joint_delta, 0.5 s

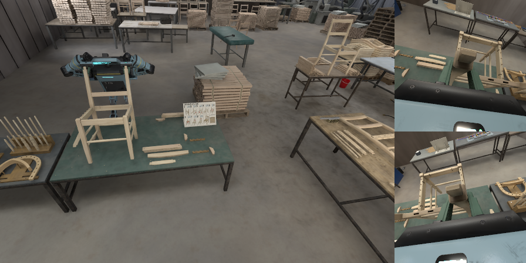R joints 145 26 -65 99 57 -99 -117, 573 -106 1315, 90 1 -43, 2 -100 0, 34. L joints 148 51 -69 106 66 -89 -129, 571 274 1308, 90 1 -43, 1 -100 0, 34. Torso joints 369. Base. Camera 2544 627 2130, -75 16 -64, 17 98 4

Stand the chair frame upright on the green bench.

R501501499501501501492466 L500500503500495504499466 B500500500
